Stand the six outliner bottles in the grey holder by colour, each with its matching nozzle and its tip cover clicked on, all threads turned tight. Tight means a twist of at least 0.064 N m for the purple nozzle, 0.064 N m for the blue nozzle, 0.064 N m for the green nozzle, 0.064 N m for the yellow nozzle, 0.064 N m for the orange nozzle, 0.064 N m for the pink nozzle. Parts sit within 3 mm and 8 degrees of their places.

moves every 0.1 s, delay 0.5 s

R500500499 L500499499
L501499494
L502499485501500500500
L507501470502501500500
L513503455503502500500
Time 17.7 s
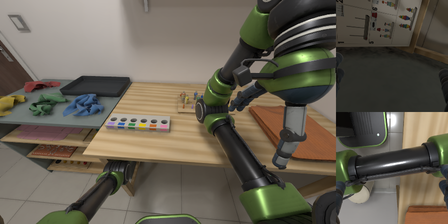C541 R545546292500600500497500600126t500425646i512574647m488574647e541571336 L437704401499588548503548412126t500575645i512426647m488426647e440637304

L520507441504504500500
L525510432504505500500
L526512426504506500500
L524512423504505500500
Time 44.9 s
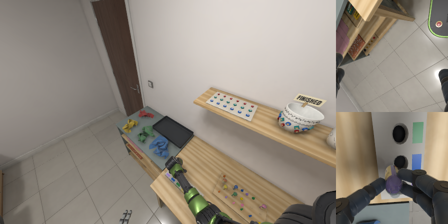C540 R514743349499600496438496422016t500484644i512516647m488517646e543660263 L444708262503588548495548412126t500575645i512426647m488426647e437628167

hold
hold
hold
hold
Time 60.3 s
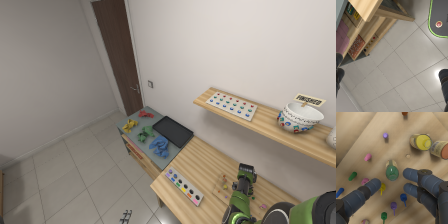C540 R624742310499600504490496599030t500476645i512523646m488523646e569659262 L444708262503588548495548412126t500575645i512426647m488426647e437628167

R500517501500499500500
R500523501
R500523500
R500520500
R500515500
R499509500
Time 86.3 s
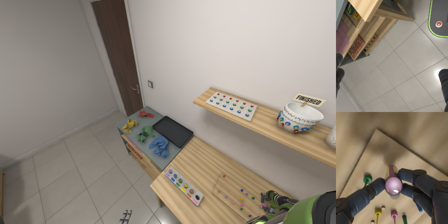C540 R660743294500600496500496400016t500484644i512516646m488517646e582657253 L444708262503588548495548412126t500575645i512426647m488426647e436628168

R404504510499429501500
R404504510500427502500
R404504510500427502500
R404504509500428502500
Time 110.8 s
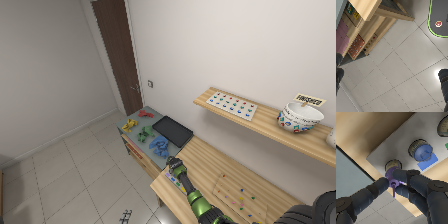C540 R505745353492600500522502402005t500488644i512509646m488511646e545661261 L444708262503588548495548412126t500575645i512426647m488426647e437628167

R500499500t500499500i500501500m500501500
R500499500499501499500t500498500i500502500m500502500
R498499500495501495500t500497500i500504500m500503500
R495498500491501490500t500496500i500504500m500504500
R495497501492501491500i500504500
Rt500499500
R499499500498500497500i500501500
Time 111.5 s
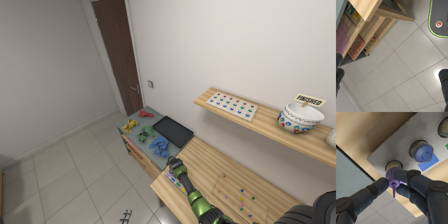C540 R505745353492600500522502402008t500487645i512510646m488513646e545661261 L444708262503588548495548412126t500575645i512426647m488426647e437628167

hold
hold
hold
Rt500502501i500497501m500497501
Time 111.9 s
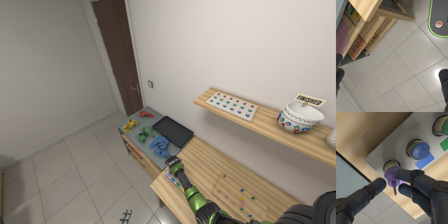C540 R504744353501600492520492402015t500483645i512515646m488516646e542659266 L444708262503588548495548412126t500575645i512426647m488426647e437628167

R500501500t500503501i500496501m500496501
Rt500504500i500495500m500496500
Rt500505500m500494500
R501502499t500499500i500499499m500494500
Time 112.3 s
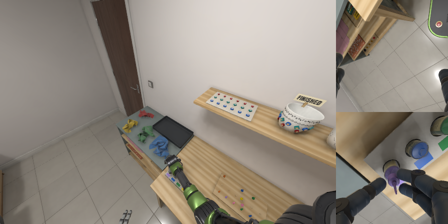C540 R504744353502600492521491403015t500483645i512515646m488516646e542659267 L444708262503588548495548412126t500575645i512426647m488426647e437628167

R501502499500503500500t500499500m500495500
R502502499500516500500t500501499i500498499m500499499
R502501500500532500500t500507498i500495499m500498499
R502501500500550500500t500510497i500493498m500496498
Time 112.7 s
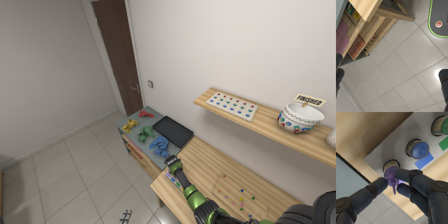C540 R504744353502600492521491403010t500486646i512513647m488513647e542659267 L444708262503588548495548412126t500575645i512426647m488426647e437628167

R502501500500563500500t500509497m500495498
R502500501501570500500t500508497i500492497m500494497
R503500501501573500500t500509496i500490496m500494497
R503500500501574499500m500493497
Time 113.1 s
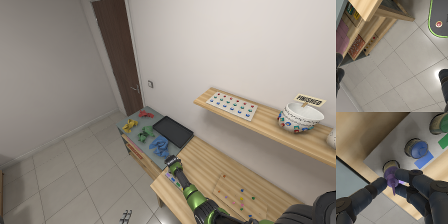C540 R504745353501600491512491401008t500485646i512512647m488509647e541659267 L444708262503588548495548412126t500575645i512426647m488426647e437628167

R504500499500575499500t500509496m500494498
R503500498500575499500i500490496
R503500497499575499500
R502500497499575499500
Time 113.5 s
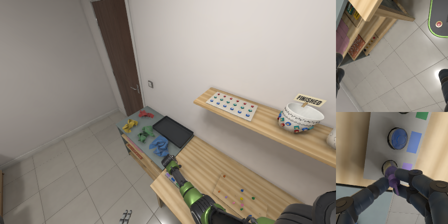C540 R504745353495600492449490414005t500489645i512512647m488508646e538657271 L444708262503588548495548412126t500575645i512426647m488426647e437628167

R502500496498575500500
R501500496498575500500
R501500496498575500500
R500500496498575500500
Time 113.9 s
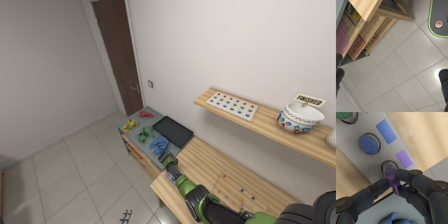C540 R505745353490600499403490478004t500489644i512512647m488507646e532653280 L444708262503588548495548412126t500575645i512426647m488426647e437628167

R500500496498575500500
R499500496499575501500
R498500497499575501500
R497500497499575502500
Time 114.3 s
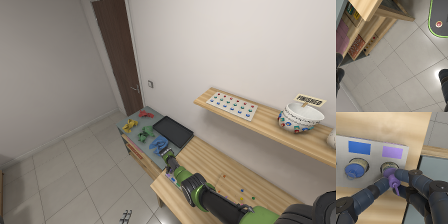C540 R505745352492599506417490555004t500489644i512512647m488507646e529646290 L444708262503588548495548412126t500575645i512426647m488426647e437628167

R497500497499575502500
R497500498500575502500
R497500499500575502500
R497500500500575502500
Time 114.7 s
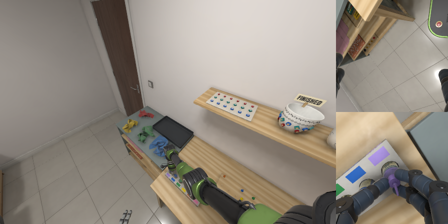C540 R505745352501599510493490599004t500489644i512512647m488507646e532644295 L444708262503588548495548412126t500575645i512426647m488426647e437628167

R497500500500575502500
R497500501501575502500
R498500501501575502500
R498500502501575502500
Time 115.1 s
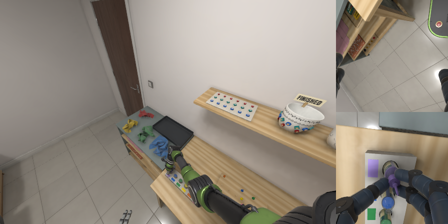C540 R505746351507599508560490580004t500489644i512512647m488507646e536649290 L444708262503588548495548412126t500575645i512426647m488426647e437628167

R499500502502574502500
R499500502502569502500
R498500502502559502500
R498500501502541502500
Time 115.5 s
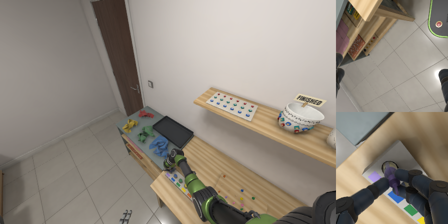C540 R504746352511599499599489501004t500489644i512512647m488507646e542656277 L444708262503588548495548412126t500575645i512426647m488426647e437628167

R498500501
hold
R500500500501503500500
hold
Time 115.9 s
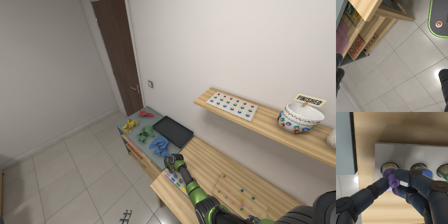C540 R504746352508599493578489438004t500489645i512512647m488507646e543658270 L444708262503588548495548412126t500575645i512426647m488426647e437628167

hold
hold
Rt500507498i500492497m500496498
R500499499t500502499i500497499m500499499
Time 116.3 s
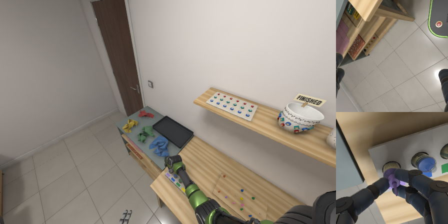C540 R504746353505600493558491419004t500489644i512512647m488507646e543659268 L444708262503588548495548412126t500575645i512426647m488426647e437628167

Rt500499500i500501500m500501500
R500498499500497500500t500498500i500502500m500502500
R500498499500484500500t500497500i500503500m500503500
R500499498500468500500t500496500i500504500m500504500
R500499498500450500500m500504500
R501499498500438500500t500499500m500503500
R500499498500430501500m500505500
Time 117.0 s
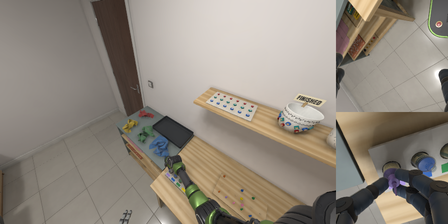C540 R504746352505600493558492419007t500487645i512513647m488508646e543659267 L444708262503588548495548412126t500575645i512426647m488426647e437628167

R500499499500427501500t500499500
R500499498500425502500
R500498498500425502500
R501498498499425501500
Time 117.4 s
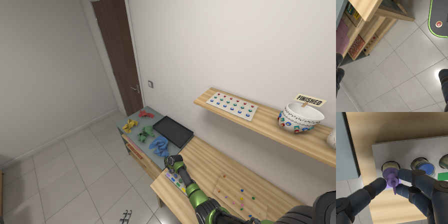C540 R504746352508600494578490438014t500483645i512516647m488512646e543658269 L444708262503588548495548412126t500575645i512426647m488426647e437628167

R502498498499426500500
R503498499499426500500
R503499499499426500500
R503499499499425500500
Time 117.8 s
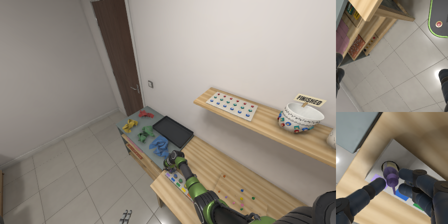C540 R504746351510600502597490520017t500483645i512517647m488516646e541655279 L444708262503588548495548412126t500575645i512426647m488426647e437628167

R503499499499425499500
R503498500499425499500
R503498500499425499500
R502498501500426499500
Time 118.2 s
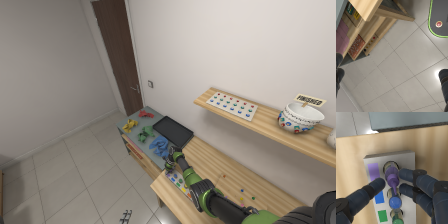C540 R505745351505600509553490585018t500482645i512517647m488516646e536648290 L444708262503588548495548412126t500575645i512426647m488426647e437628167

R502499500500426499500
R501499501500426499500
R501499501500425499500
R500499502501425499500
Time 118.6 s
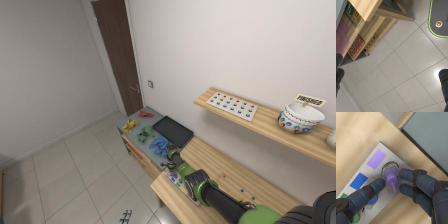C540 R505746351498600509484490598018t500482645i512517647m488516646e532644294 L444708261503588548495548412126t500575645i512426647m488426647e437628167

R500499501501425499500
R500499501501426499500
R499499500501426499500
R499499500501426499500
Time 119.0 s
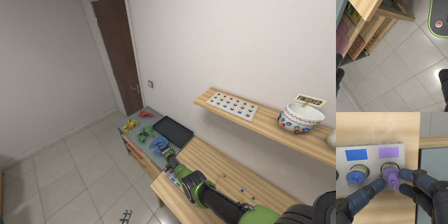C540 R506745352492600505418490556018t500482645i512517647m488516646e529645292 L444708262503588548495548412126t500575645i512426647m488426647e437628167

R499499500501425500500
R498499500501425500500
R498499500502427501500
R498499500502433501500
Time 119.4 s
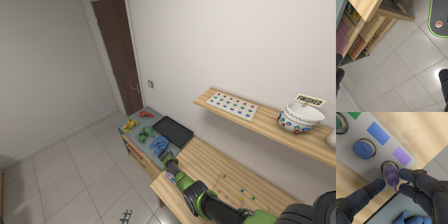C540 R505745353491600497403490478018t500482645i512517647m488516646e531651282 L444708262503588548495548412126t500575645i512426647m488426647e437628167

R499499500502442501500
R500499501502460501500
R500499501
R500500500501491501500
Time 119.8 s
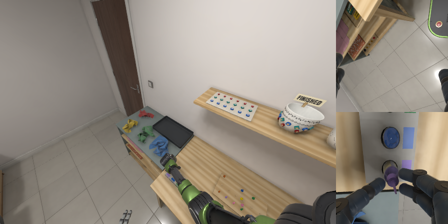C540 R505745353496599491449490414018t500482645i512517647m488516646e537656273 L444708262503588548495548412126t500575645i512426647m488426647e437628167

hold
hold
hold
Rt500503501i500495500m500497501
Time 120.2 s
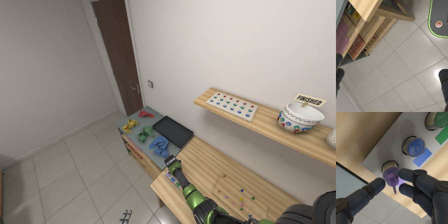C540 R504745353502600491516491402018t500482645i512517647m488516646e541659267 L444708262503588548495548412126t500575645i512426647m488426647e437628167

R501500499t500504501i500494500m500496501
R501501499t500504500m500496500
Rt500506500i500499500m500494500
R500502500t500506500m500494500
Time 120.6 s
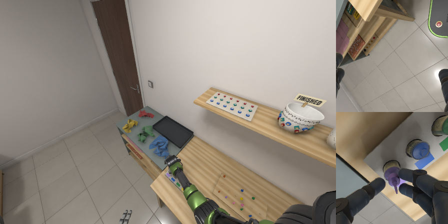C540 R504745353502600492521491403018t500482645i512517647m488516646e542659267 L444708262503588548495548412126t500575645i512426647m488426647e437628167

R500502500500502500500t500501500i500500499m500495500
R501502500500515500500t500502499i500496499m500499499
R502502499500532500500t500508496i500491497m500495497
R503501499500550500500t500514494i500487496m500492496
R503501500500562500500t500517491i500486494m500489495
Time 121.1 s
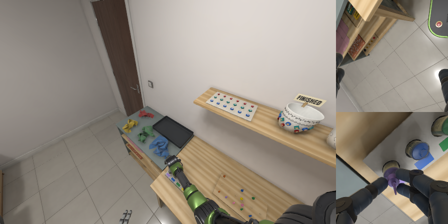C540 R504745353502600492520491402010t500486646i512514647m488512647e542659267 L444708262503588548495548412126t500575645i512426647m488426647e437628167

R503501500500569500500t500517492i500487495m500491496
R503501499500572499500
R503500499500573499500t500515493
R503500498500574499500
